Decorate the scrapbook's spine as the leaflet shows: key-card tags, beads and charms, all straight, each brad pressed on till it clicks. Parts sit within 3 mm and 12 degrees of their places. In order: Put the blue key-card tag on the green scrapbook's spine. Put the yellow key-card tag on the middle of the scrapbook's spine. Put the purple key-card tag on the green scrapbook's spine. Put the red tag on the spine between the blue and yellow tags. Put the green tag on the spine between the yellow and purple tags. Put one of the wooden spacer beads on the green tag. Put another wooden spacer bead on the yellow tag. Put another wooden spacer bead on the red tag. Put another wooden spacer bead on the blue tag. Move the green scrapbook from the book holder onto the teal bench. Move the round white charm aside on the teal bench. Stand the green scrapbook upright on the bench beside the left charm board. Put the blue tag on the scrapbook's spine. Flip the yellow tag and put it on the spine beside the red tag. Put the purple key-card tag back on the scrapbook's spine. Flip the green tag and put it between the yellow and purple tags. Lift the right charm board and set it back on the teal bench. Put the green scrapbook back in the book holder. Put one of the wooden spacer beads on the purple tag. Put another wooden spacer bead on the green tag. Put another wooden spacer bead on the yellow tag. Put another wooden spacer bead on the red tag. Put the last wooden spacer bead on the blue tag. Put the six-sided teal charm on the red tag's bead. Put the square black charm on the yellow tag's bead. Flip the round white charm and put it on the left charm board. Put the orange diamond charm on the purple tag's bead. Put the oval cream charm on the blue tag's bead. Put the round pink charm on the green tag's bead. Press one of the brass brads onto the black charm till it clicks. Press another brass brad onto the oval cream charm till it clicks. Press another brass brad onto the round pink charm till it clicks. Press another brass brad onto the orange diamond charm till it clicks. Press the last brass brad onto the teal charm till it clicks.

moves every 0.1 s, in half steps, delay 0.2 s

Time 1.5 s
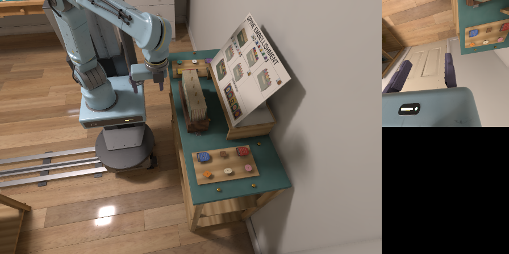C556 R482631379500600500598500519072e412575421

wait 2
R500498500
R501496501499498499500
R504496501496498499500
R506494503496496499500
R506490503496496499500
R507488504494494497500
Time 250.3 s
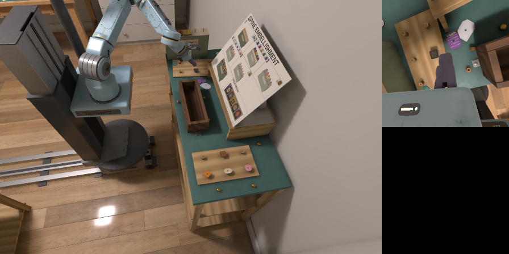C556 R516693481562578505504502400000e429627535

R505540483500486497500e545528489
R504528487e529522494
R501514493e513508498
R501504499500500500500e504500498
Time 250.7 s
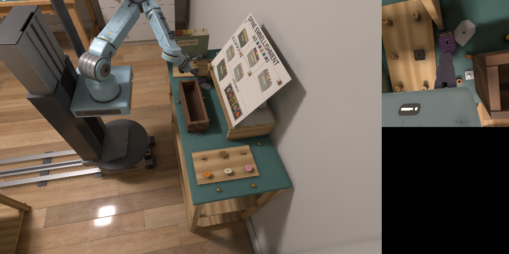C556 R517704476563576513519500402000e442634533

hold
hold
R509510502
R519520503
R526528505
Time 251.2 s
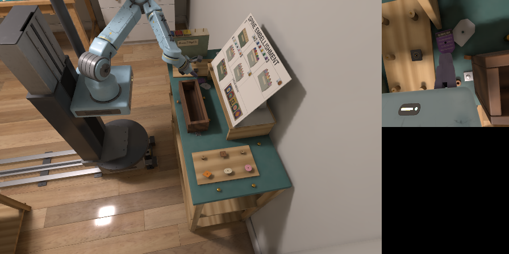C556 R518705476563576513519501402000e444635533

R524528503
R516524504
R509520502
R503516500
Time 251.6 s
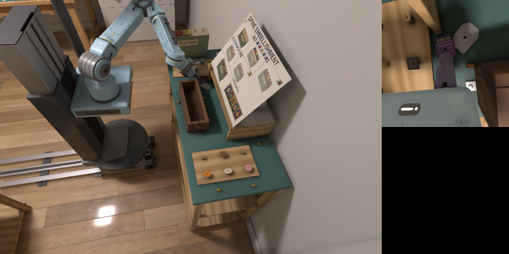C556 R522711477563576513519501402000e447640532

R500514500
R500506500
R499504501
R492504500
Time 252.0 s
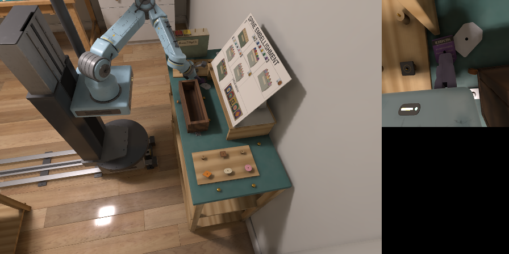C556 R523714477563576513519501402000e449643532

R482504499
R476504497
R474504498
R474504498e489506509
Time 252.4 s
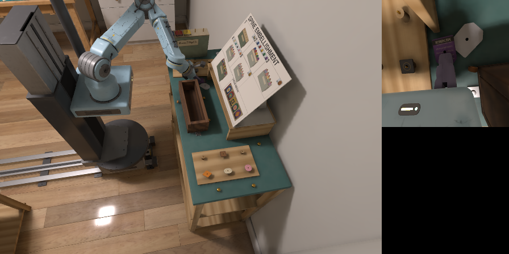C556 R522714477564576513519501402000e448642533

R473504497e490504508
R473504497
R473504497
R474504498
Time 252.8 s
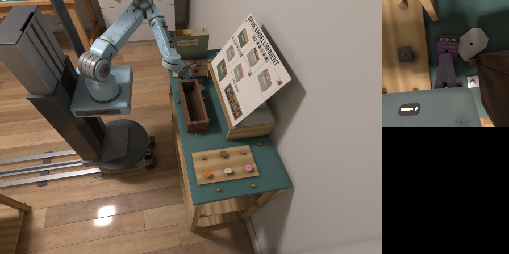C556 R516714476564576513519500402000e446642534

R479504500
R487504499
hold
hold
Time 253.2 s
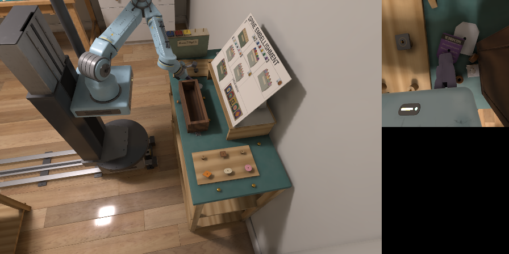C556 R511714476564576513519501402000e444641535

R497490500
R499480499499502501540
R498476496500508503540
R497482492500518506540
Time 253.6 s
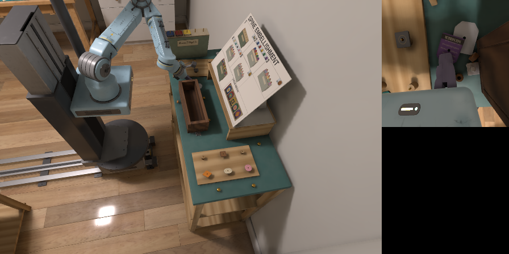C556 R511714476563576513519501402000e444640535

R497486489499526507540
R495492487500530508534e476496511
R494494486500532508500e479494508
R494494486499532510500e480488504
